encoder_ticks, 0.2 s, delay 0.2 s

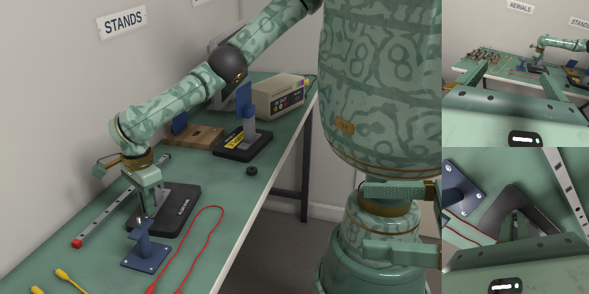R joints 53 10 -49 46 71 -99 39, 552 -169 35, 0 0 -100, 28 -96 0, 9. L joints -44 48 22 127 -53 32 -99, 343 292 257, 74 -67 -12, -67 -74 -2, 110. Torso joints 449. Base. Camera 645 570 567, -32 -82 -47, -92 39 -7
2649,2157,1493,2574,2860,919,2496,9,1547,2592,2301,3498,1445,2410,921,110,449,0,0,2048

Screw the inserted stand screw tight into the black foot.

2657,2161,1467,2574,2877,926,2117,24,1547,2592,2301,3498,1445,2410,921,110,449,0,0,2048
